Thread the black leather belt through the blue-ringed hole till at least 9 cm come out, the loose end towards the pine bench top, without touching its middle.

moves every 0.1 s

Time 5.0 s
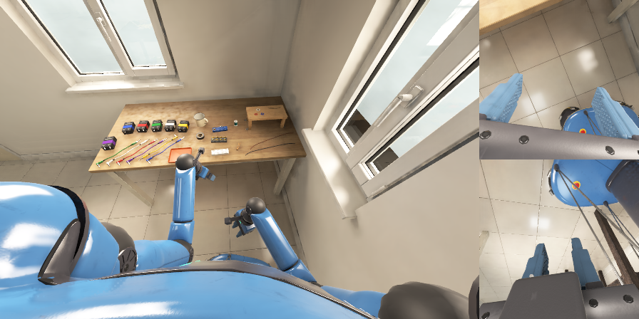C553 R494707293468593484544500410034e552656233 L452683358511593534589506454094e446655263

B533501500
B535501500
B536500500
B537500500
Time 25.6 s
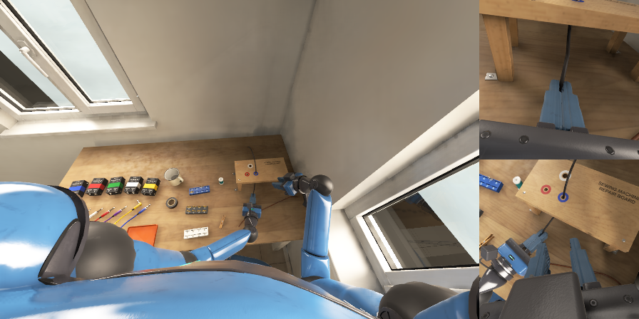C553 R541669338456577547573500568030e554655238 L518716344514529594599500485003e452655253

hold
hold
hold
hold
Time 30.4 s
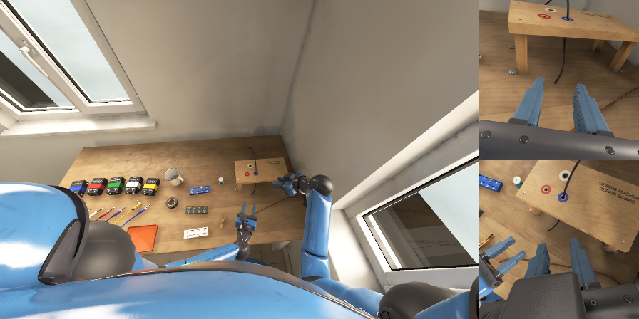C553 R541669338456577547573500568030e554655238 L512705326522529593597500477040e432654243

hold
hold
hold
hold
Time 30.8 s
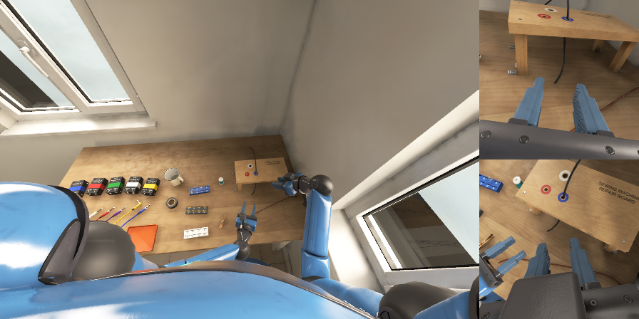C553 R541669338456577547573500568030e554655238 L512705326522529593597500477040e432654243

hold
hold
hold
hold
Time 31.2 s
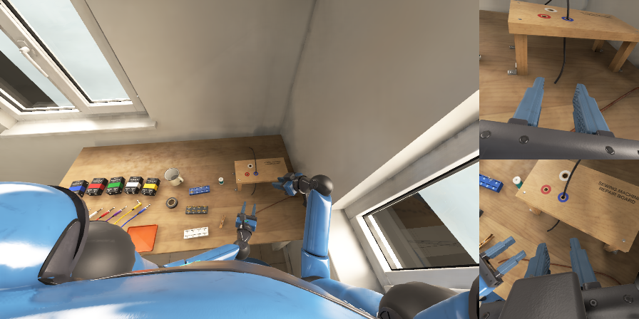C553 R541669338456577547573500568030e554655238 L512705326522529593597500477040e432654243

done
